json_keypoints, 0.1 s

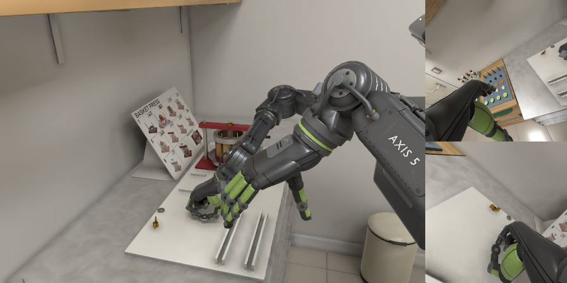R 563 -131 28, 0 1 -100, 98 -20 0, 8, tips 18 30 107, 18 63 108, 6 44 65, -10 42 57, -22 42 52. L 405 248 318, 0 -1 -100, -100 -1 0, 96, tips 15 12 123, 21 -106 124, 4 -106 125, -13 -107 122, -28 -104 102. Base. Camera 436 693 626, 10 -92 -39, -99 -10 -4
{"right": {"points": [563.9, -131.3, 147.9, 549.5, -127.8, 28.0, 577.4, -133.5, 27.9], "thumb": [17.6, 30.0, 106.9], "index": [18.0, 62.7, 107.8], "middle": [6.1, 44.1, 64.5], "ring": [-9.7, 41.8, 57.4], "little": [-21.8, 41.7, 52.1]}, "left": {"points": [405.3, 249.4, 437.6, 346.7, 247.9, 317.8, 462.7, 248.8, 317.3], "thumb": [15.1, 12.0, 123.1], "index": [21.1, -105.6, 124.2], "middle": [4.0, -106.2, 125.3], "ring": [-12.5, -106.9, 121.5], "little": [-28.1, -104.4, 102.2]}, "base": [0.0, 0.0, 0.000]}

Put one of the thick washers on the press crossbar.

{"right": {"points": [555.0, -152.7, 173.6, 544.8, -149.7, 53.6, 564.1, -154.6, 53.5], "thumb": [18.5, 39.1, 102.7], "index": [19.7, 54.0, 103.7], "middle": [6.1, 44.8, 62.8], "ring": [-10.7, 42.7, 55.8], "little": [-21.5, 41.8, 51.7]}, "left": {"points": [405.3, 249.4, 437.5, 346.8, 248.1, 317.8, 462.8, 249.1, 317.3]}, "base": [0.1, 0.0, 0.000]}
